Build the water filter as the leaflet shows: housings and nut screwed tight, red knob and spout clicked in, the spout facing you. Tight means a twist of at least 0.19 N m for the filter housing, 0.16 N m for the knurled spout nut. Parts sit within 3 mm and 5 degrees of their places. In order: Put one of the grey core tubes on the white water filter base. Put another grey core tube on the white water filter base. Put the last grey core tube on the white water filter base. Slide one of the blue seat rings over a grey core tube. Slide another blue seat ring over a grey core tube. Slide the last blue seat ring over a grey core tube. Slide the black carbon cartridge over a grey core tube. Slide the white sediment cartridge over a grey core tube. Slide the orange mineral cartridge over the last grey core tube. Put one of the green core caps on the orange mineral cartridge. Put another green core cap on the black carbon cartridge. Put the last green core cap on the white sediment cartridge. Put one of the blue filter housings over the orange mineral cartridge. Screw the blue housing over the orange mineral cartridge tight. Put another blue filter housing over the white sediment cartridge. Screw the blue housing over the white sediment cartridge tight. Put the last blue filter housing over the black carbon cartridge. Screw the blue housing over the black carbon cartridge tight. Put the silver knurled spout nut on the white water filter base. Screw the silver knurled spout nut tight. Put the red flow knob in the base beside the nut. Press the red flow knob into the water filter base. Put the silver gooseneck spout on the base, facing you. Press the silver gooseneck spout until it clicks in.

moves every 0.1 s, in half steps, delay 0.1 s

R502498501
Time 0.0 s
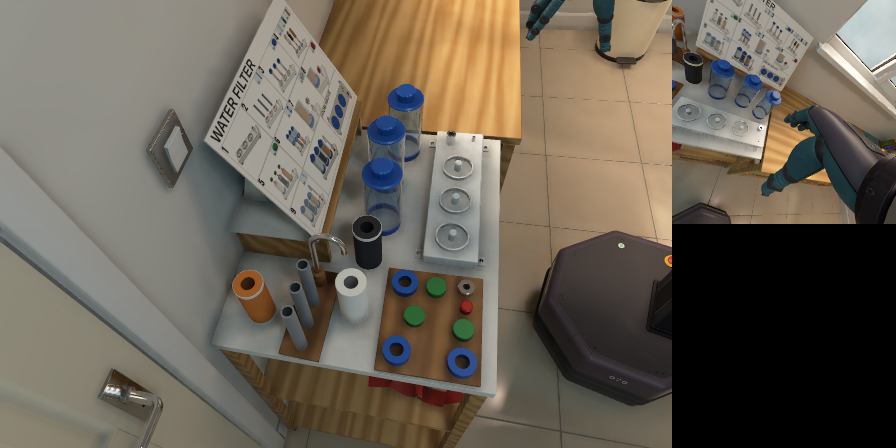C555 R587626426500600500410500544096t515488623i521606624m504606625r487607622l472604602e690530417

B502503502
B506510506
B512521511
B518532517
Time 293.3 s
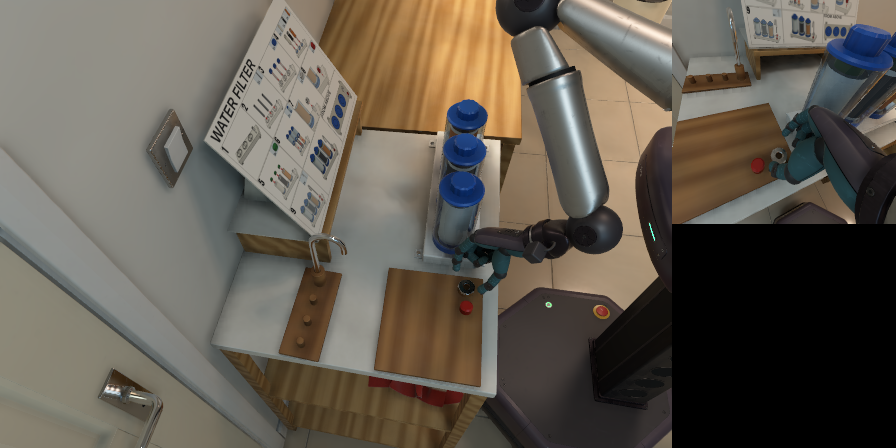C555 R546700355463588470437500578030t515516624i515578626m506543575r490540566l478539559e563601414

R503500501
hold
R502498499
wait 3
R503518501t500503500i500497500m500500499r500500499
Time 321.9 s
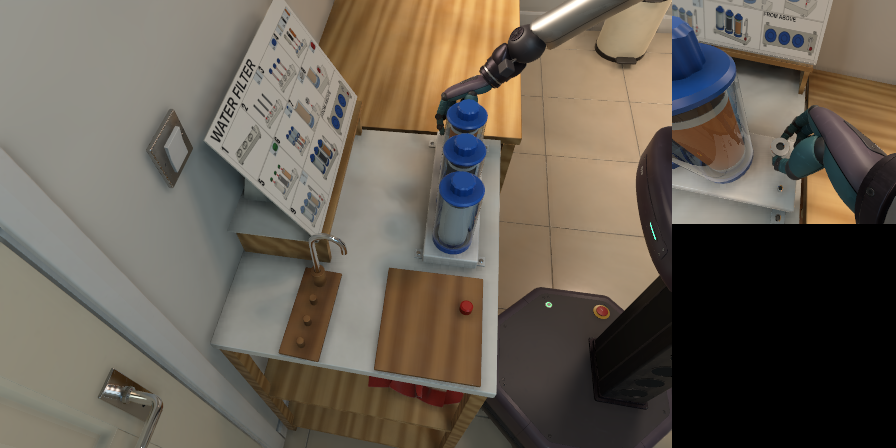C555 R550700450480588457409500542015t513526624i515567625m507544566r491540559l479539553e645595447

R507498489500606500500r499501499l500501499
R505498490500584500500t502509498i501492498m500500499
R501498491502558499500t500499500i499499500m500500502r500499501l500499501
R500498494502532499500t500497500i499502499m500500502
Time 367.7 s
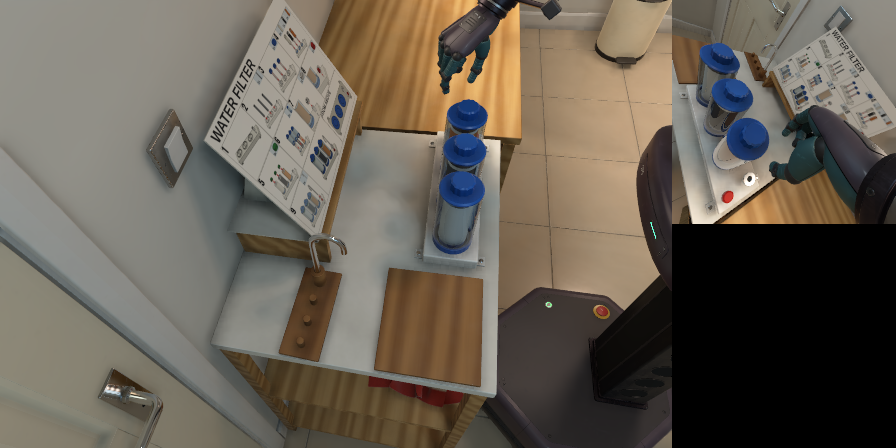C555 R545655438495600499412495453031t514516624i515578625m506544574r490540566l479539560e644564431

R393496418500526500500
R396494414502526499500t501496500i500504500
R400494409501526497500
R404494401500526500500t500495500i500505500
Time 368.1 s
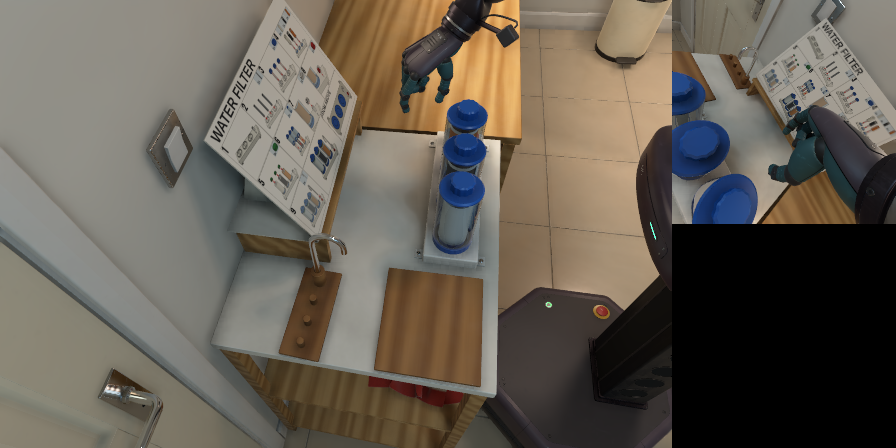C555 R526655424496600499406496467037t515512624i515582625m506544574r490540566l479539560e626557426

R409494397500526500500t500497500i500503500
R414494394500526500500t500495500i500505500
R418494392501526497500i500503500
R423494389501526497500t500495500i500505500
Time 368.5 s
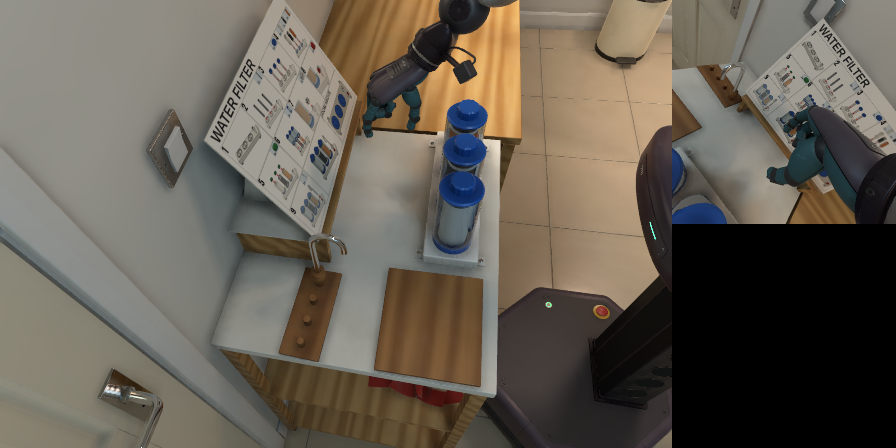C555 R509654407497600500402497482043t515507624i515587625m506544574r490540566l479539560e607549412

R429494387502526499500t500497500i500502500
R434492385500526500500t500495500i500504500e425482363
R438492384500524500500t500498500i500501500e436492363
R440494383500524500500t500495500i500505500e441502360
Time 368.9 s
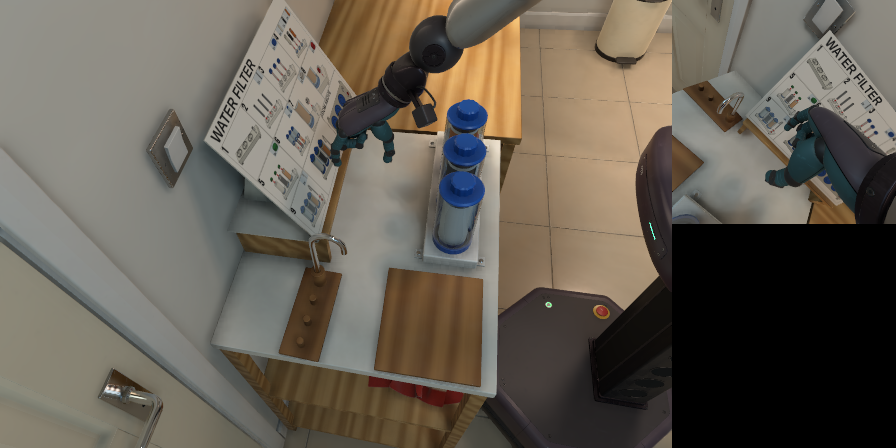C555 R497654388499600500400499498050t515502624i515591625m506544574r490540566l479539560e592544389

R439496381499524498500t500499500i500502500
R444504388500524500500t500496500i500504500
R451518404500520500500
R468534435502514499500
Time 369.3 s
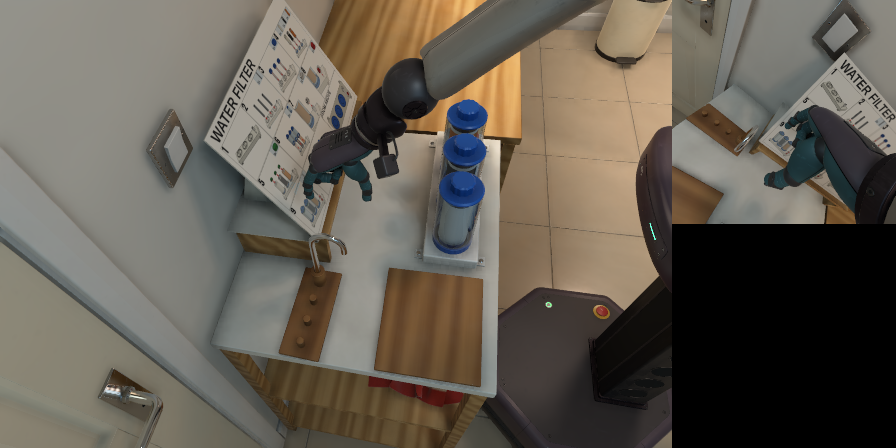C555 R486653369500600500401500512056t515499624i515595625m506544574r490540566l479539560e582545366

R485546467
R497540491
R503526501
hold
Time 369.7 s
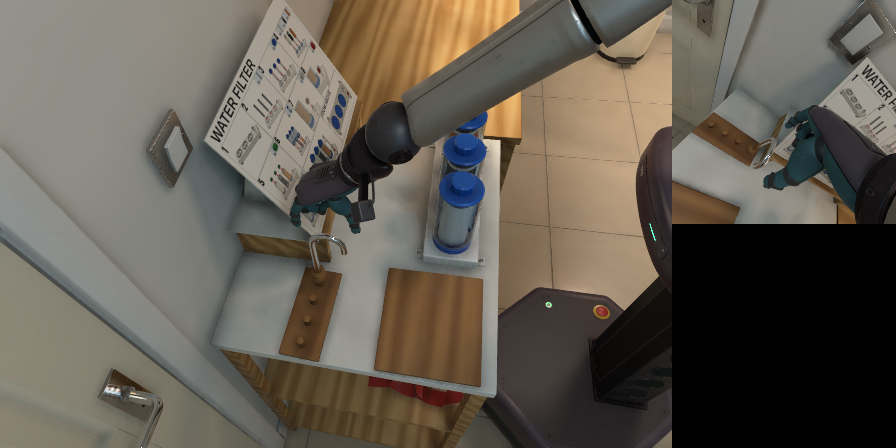C555 R481660360501600501402500518059t515496624i515597625m506544574r490540566l479539560e576550354

hold
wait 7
R503498503
R504498505
hold
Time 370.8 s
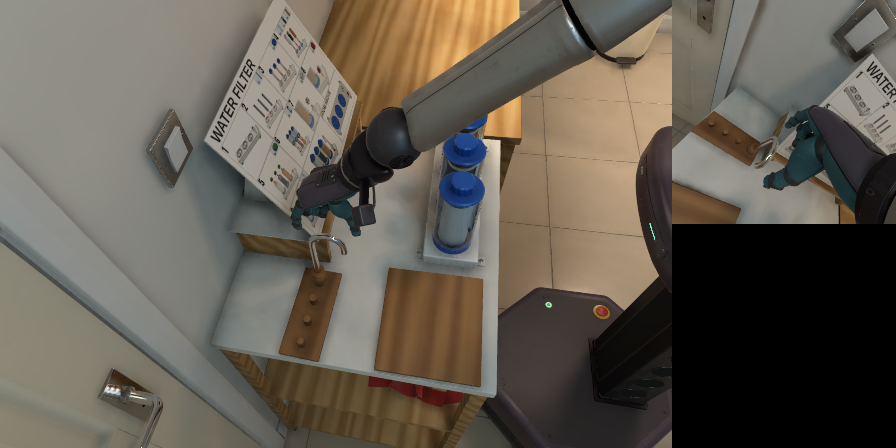C555 R482661360500600501402500518059t515496624i515597625m506544574r490540566l479539560e576551354

hold
hold
R501508502498508501500
R499518503498514501500t500501500
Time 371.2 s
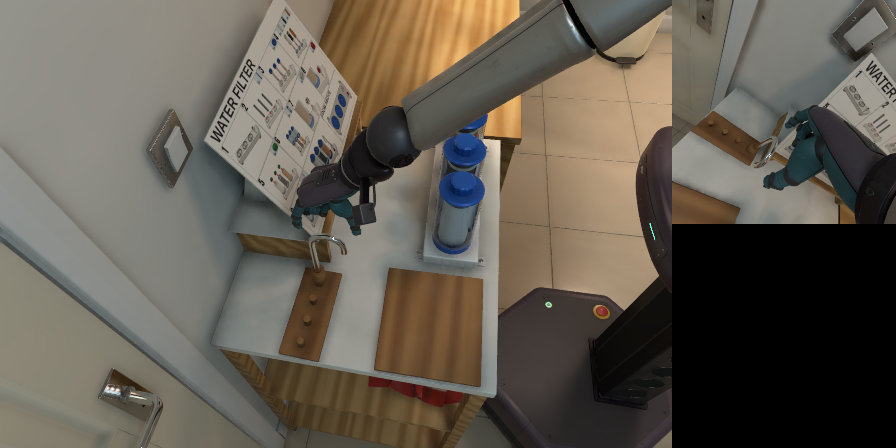C555 R482661361500600501402500518059t515496624i515597625m506544574r490540566l479539560e576551354

R498534501498516501500t500506501i500495501r500500499l500500499
R498546501t500503500i500497500r499500500l501500500
R501552502501506502500t500506501i500494501
R501550504t500502499i500499499r500500501l500500501
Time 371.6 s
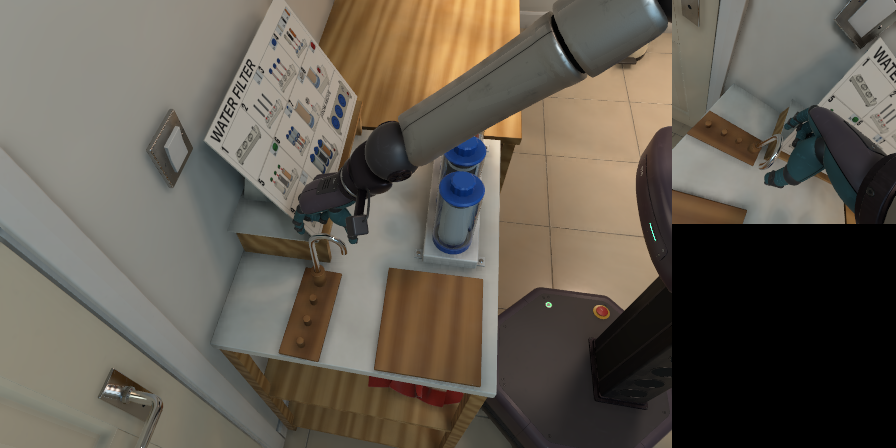C555 R481667360500600500403500525053t515500625i515593626m506544574r490540566l479539559e573554349

R501532504t500503499i500498499
R503516501500502500500i500499499
Rt500505500i500495500
R503500501500500500500t500506500i500494500
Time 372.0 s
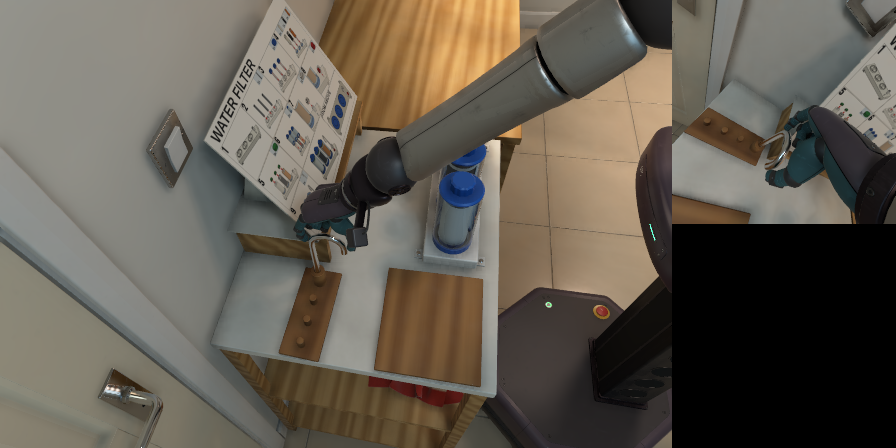C555 R481673361500600500404500527049t515504624i515591625m506544574r490540566l478539560e570558347

R503498501t500506500i500494500
Rt500505500i500499500
Rt500507500i501492500r500500499l501500499
Rt500515500i501483500m500500497r500500497l501500497
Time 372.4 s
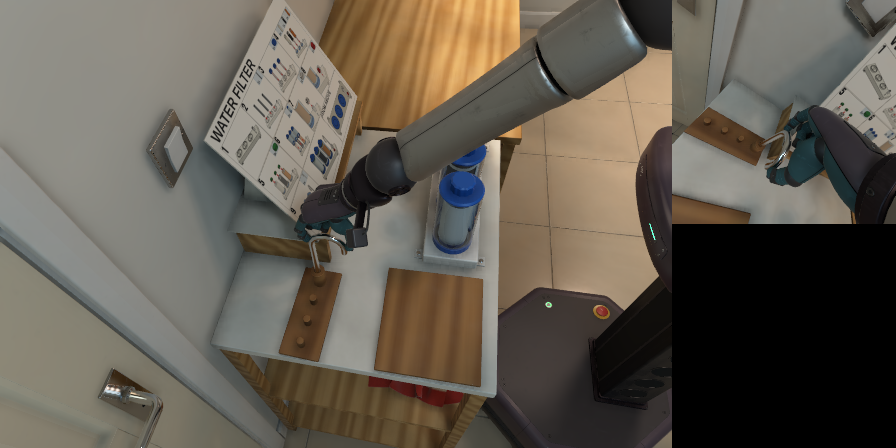C555 R481673361500600500404500527043t515508624i515588625m506544574r490540566l478539560e570558347

Rt501522498i502476498
Rm500500497r500500497
Rt502523497i502477497m500500497r500500497l500500497
R503496501m500500497r500500497
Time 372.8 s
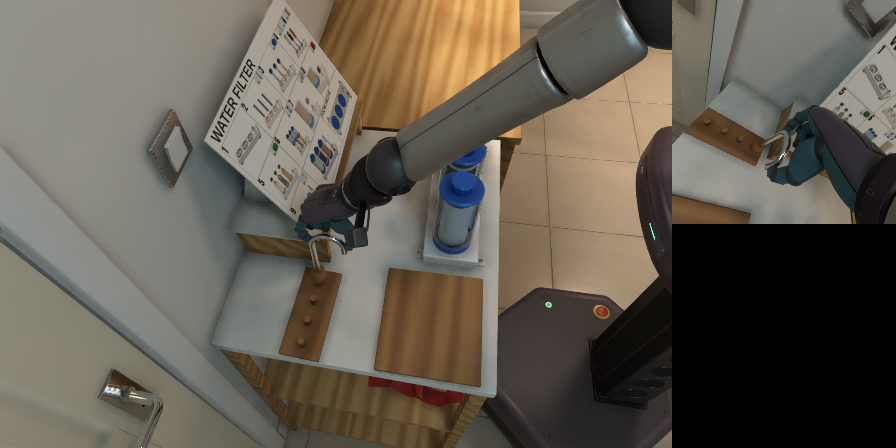C555 R481673361500600500404500527041t515509624i515586625m506544571r490540563l479539557e570558347

R504476501m500500497r500500497
R504454501m500500497r500500497l501501498
R504430501
R506420504m500500497r500501497l500501498
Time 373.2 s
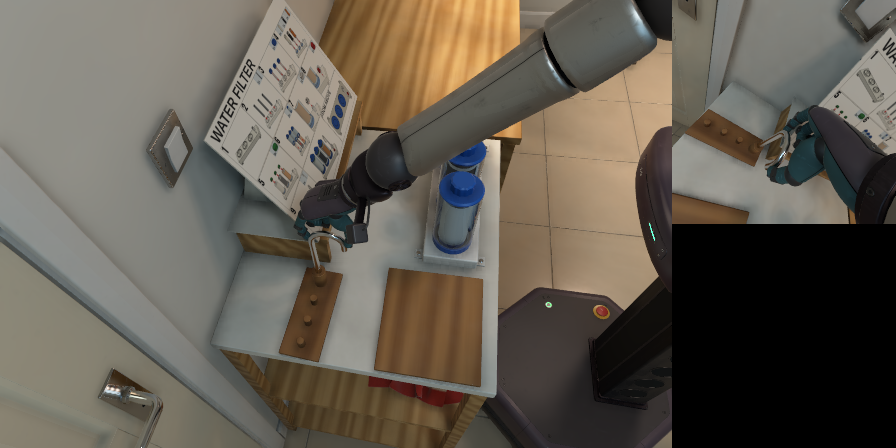C555 R481669360500600500404500527041t515509624i515585625m506544567r490540559l479540554e571556347

R514422516
R527434535m500500497l500501498
R546456563
R563474587m500501498r499501499l500501499
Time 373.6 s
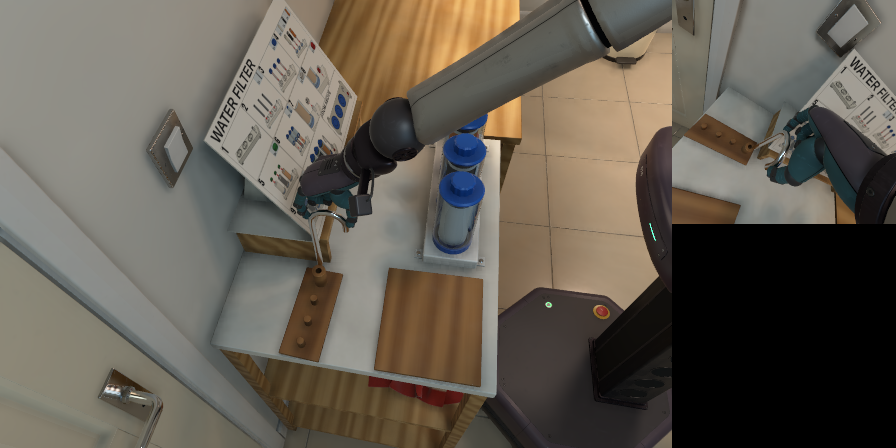C555 R484657364500600500404500527041t515509624i515585625m506544564r490541557l479541552e578549351

R574484602499498498500
R578488607
R580488606r500502499
R580490606500498500500
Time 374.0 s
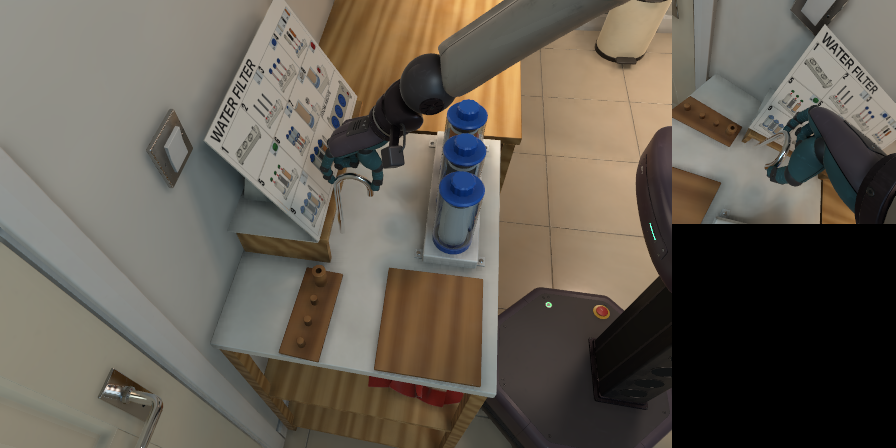C555 R495654381500600500403500526041t515509624i515585625m506545562r490541556l478542551e586543363

R580490606
R578490609500498500500
R578488609499498498500
R578488609
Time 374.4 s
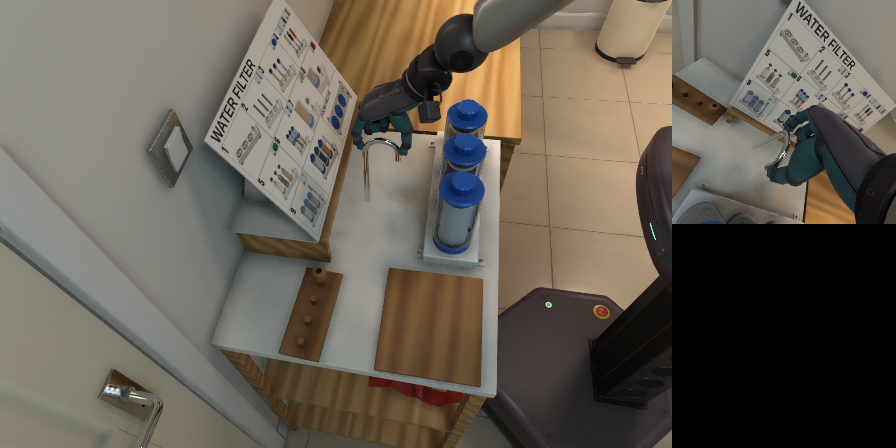C555 R508652399500600500403500525041t515509624i515585625m506545562r490543556l478542551e596539378

R578488609500498500500
R580490608500498500500
R580488608
R580488608
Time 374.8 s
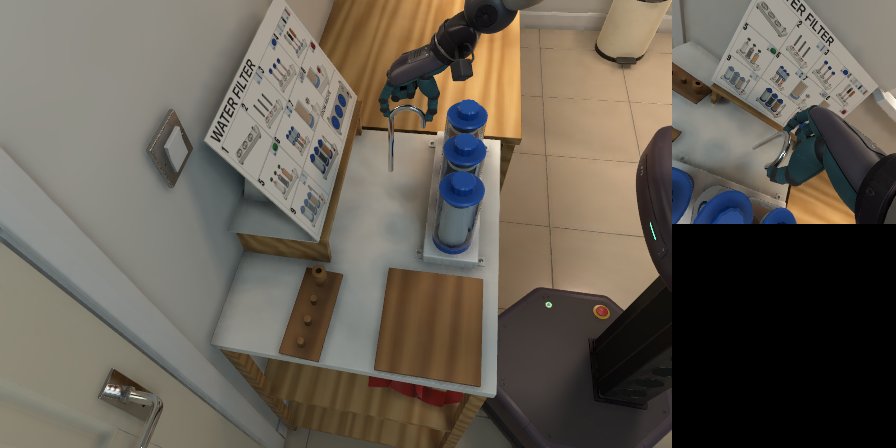C555 R521651417501600500403501523041t515509624i515585625m506545562r490543556l478542551e609538393

R580490606499498498500
R578490607
R574490604
R572492596500498500500
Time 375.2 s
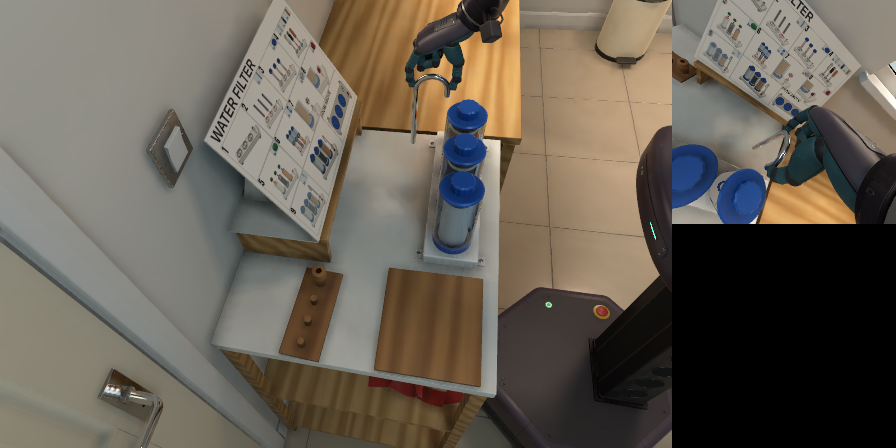C555 R534649435501600500403501522041t515509624i515585625m506545562r490543556l478542551e623541405

R556506572
R537520547
R518520522
R508512510
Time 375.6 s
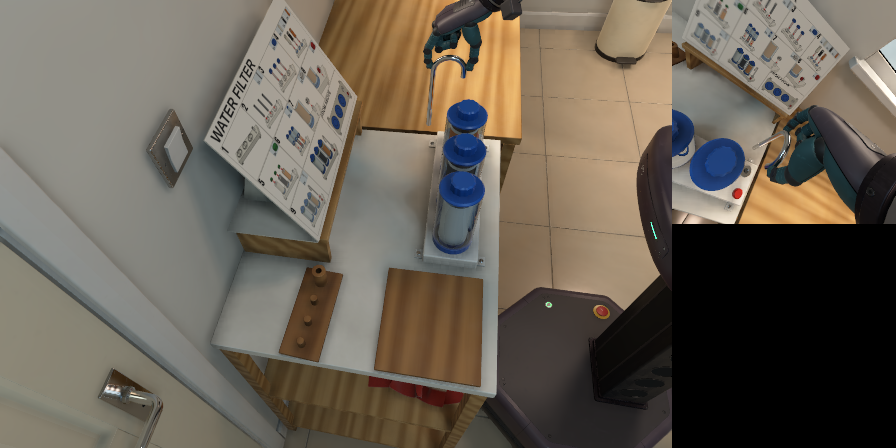C555 R543650447501600500402501521041t515509624i515585625m506545562r490543556l478542551e633545412

hold
R502500499
hold
hold
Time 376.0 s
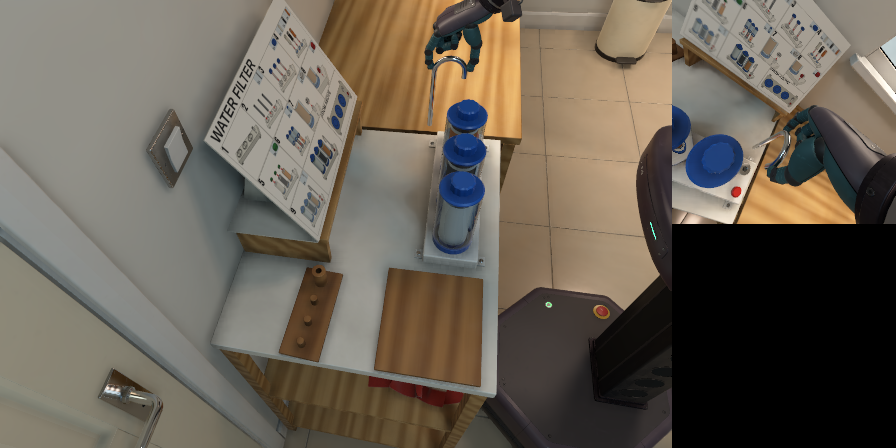C555 R543652448501600500402501521041t515509624i515585625m506545562r490543556l478542551e633546414

hold
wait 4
R501500496
hold
hold
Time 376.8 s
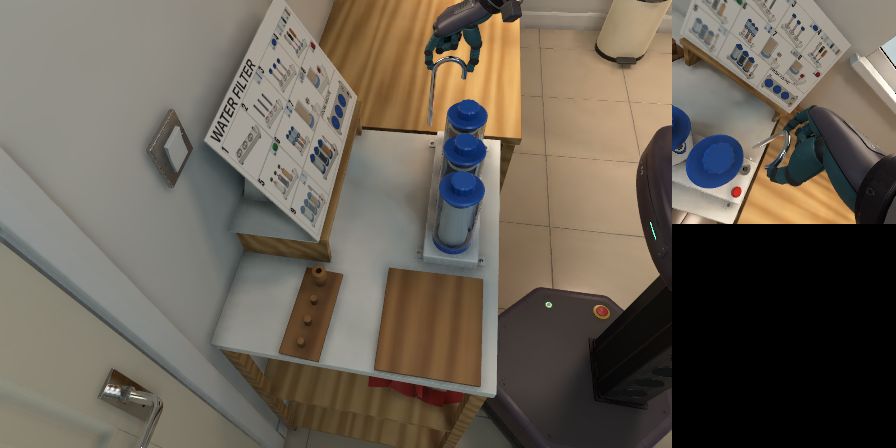C555 R543652448501600500402501521041t515509624i515585625m506545562r490543556l478542551e633546414

R501498497
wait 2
R526506496501500508500
R551514496503502516500
R580522494503504522500
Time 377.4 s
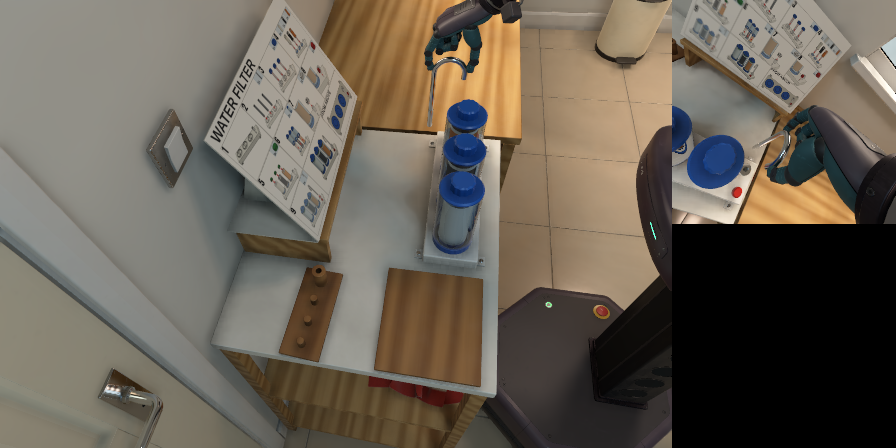C555 R544652448501600500402501521041t515509624i515585625m506545562r490543556l478542551e634546414

R590524493504504526500
R592526493504502526500
R584526493506502525500
R561524494504502518500
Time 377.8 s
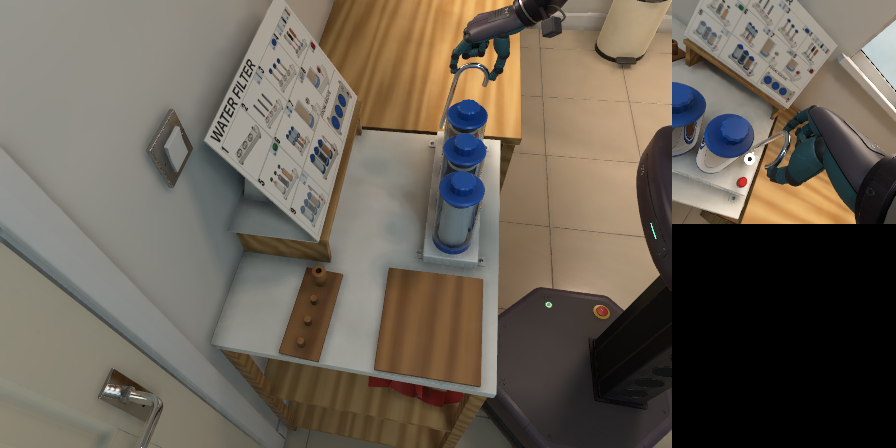C555 R557656447487599503404487523041t515509624i515585625m506545562r490543556l478542551e655553418

R536524494502502512500
R515518495
hold
R502502499
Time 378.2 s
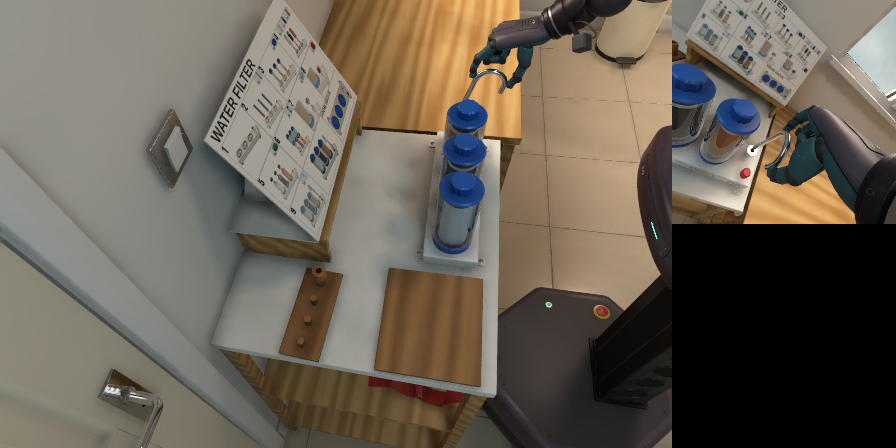C555 R565660446478597505405478524041t515509624i515585625m506545562r490543556l478542551e670562420

hold
hold
R500502500
R500504500501498497500
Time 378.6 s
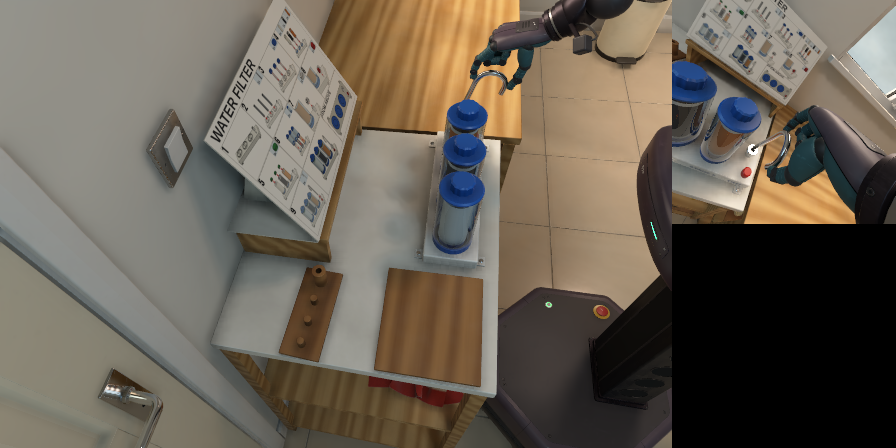C555 R565661446478597504405478524041t515509624i515585625m506545562r490543556l478542551e670563420

R498506501
R497506499
R501506497
R505504496
